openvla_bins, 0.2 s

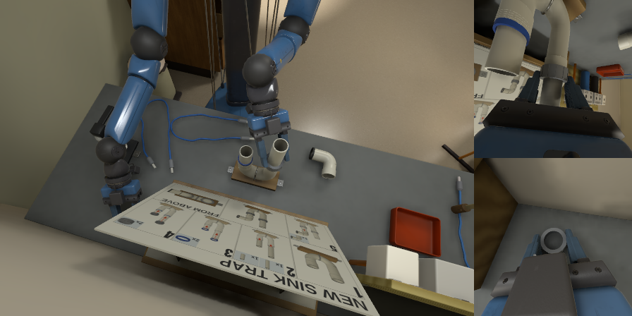R -328 190 722, 8 95 31, -99 10 -5, 49. L 100 2 625, 22 92 33, 96 -27 11, 49. Base. Camera 767, 0 -37 -93

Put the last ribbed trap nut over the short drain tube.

128 128 128 128 128 128 112 128 128 128 128 151 185 112 128 128 128
